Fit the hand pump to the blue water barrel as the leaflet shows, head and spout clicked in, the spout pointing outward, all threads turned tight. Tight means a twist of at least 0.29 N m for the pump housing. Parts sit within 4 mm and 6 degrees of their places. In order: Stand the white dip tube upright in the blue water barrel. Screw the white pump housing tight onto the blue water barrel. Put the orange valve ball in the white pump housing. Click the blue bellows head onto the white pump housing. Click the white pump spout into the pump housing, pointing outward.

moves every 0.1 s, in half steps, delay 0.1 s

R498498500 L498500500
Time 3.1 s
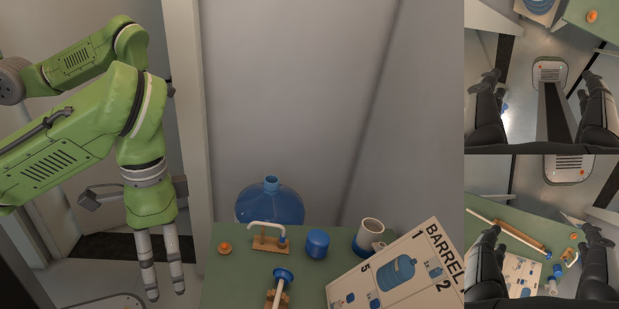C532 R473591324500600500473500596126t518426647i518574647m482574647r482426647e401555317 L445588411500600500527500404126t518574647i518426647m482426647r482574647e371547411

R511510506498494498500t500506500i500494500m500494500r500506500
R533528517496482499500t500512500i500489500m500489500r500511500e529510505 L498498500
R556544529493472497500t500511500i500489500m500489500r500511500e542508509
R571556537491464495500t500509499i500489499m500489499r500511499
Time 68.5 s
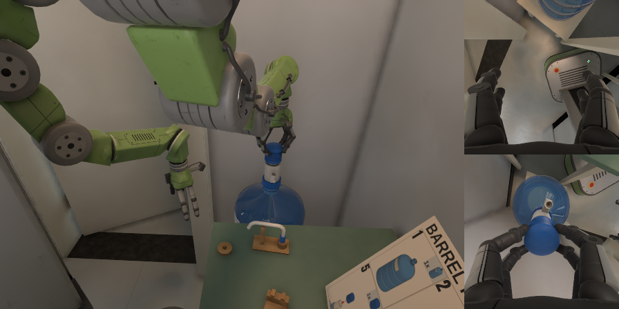C532 R536618445499600502404499472038t519474645i518528646m482528646r482473646e508551372 L458663432500600500547500412126t518574647i518426647m482426647r482574647e409570380

R500518500i501455476m501455476r501544477
R499522497i501455477m501455477r501544478
R498528495i501455478m501455477r501544478
R500536496
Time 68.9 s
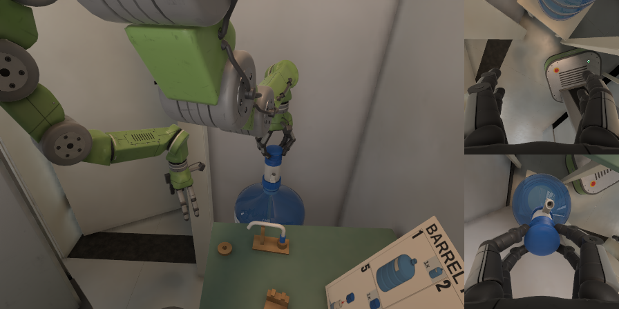C532 R536620445499600502404500472038t519474645i518528646m482528646r482473645e509551373 L458663431500600500547500412126t518574647i518426647m482426647r482574647e410570380

R500542496
R500542496
hold
hold
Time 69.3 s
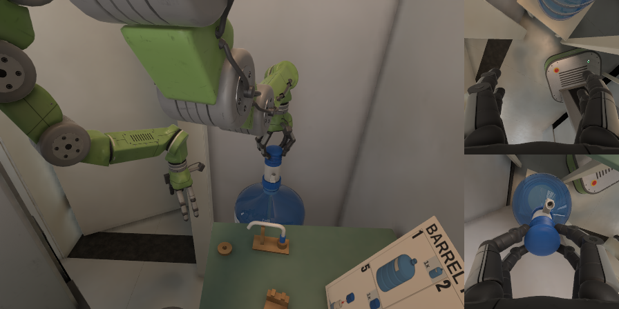C532 R536620445499600503404500472038t519474645i518528645m482528646r482473645e509550373 L458663431501600500547500412126t518574647i518426647m482426647r482574647e410570380

R500530496
R500518496
R499508497
R499500497
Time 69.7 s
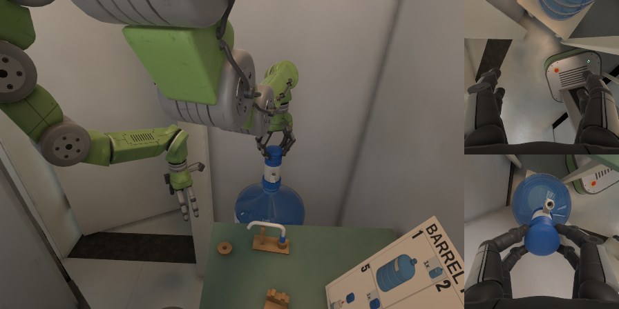C532 R536620445499600502404499472038t519474645i518528646m482528646r482473645e509551373 L458663431500600500547500412126t518574647i518426647m482426647r482574647e410570380

R499496497
hold
R499496497
hold
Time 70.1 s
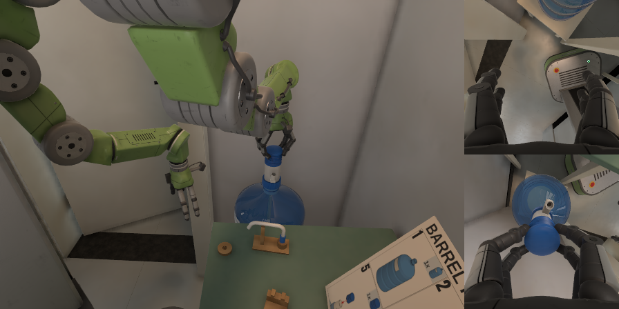C532 R536620445499600501404499472038t519474645i518528646m482528646r482473645e508551372 L458663432500600500547500412126t518574647i518426647m482426647r482574647e409570380

hold
Rt499524491i500464485m500464485r500535485
Rt500508498i500487497m500487497r500513497
Rt500499500i500500501m500500501r500500501
Rt500499500i500501500m500501500r500499500
Rt500499500i500501500m500501500r500499500
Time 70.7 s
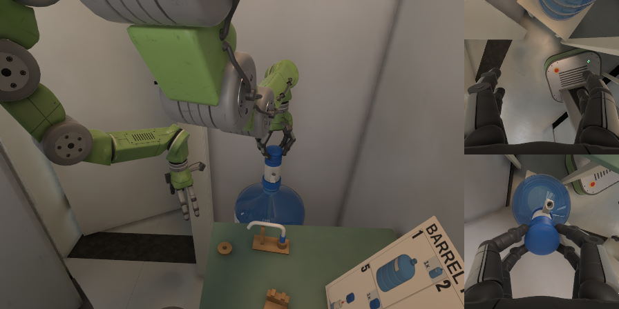C532 R536620445499600502404499472043t519472646i518530647m482531647r482470646e508551372 L458663432500600500547500412126t518574647i518426647m482426647r482574647e409570380

Rt500499499i500501499m500501499r500499499
Rt500495500i500505500m500505500r500495500
Rt499488501i500511500m500510500r500489500
Ri500511500m500510500r500489500
Rt499494501i500506500m500506500r500493500
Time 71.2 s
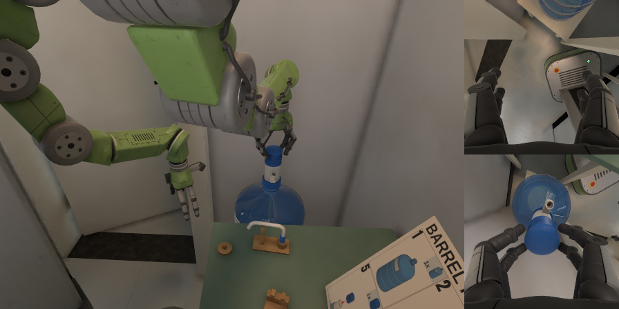C532 R536620445499600502404499472057t519464646i518537647m482537647r482464646e508551372 L458663432500600500547500412126t518574647i518426647m482426647r482574647e409570380

Rm500501500r500498500
Ri500499500
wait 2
R499470487502496501500
R501446470506488502500
